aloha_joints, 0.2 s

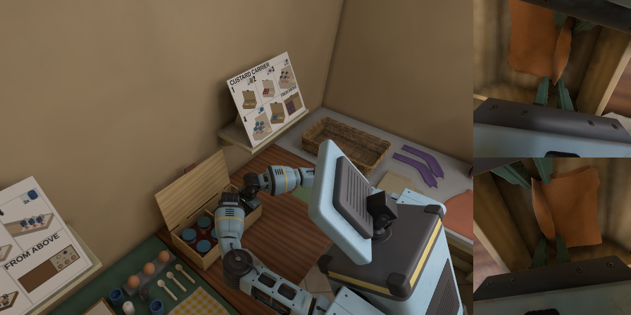R joints 119 4 -90 54 -100 82 141, 663 -27 34, 16 0 -99, 99 0 16, 15. L joints 121 16 -94 64 89 -73 -42, 664 74 35, 16 -14 -98, -99 -1 -17, 15. Torso joints 338. Base. Camera 82 678 1141, 51 -57 -65, -74 -67 0
[2.109, 0.273, -1.647, 1.118, 1.562, -1.274, -0.726, 0.14, 2.071, 0.062, -1.572, 0.934, -1.738, 1.433, 2.454, 0.14, 0.338, 0.000, 0.000, 0.000]

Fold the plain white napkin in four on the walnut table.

[2.110, 0.271, -1.640, 1.116, 1.578, -1.298, -0.728, 0.14, 2.074, 0.055, -1.568, 0.924, -1.723, 1.457, 2.447, 0.14, 0.338, 0.000, 0.000, 0.000]
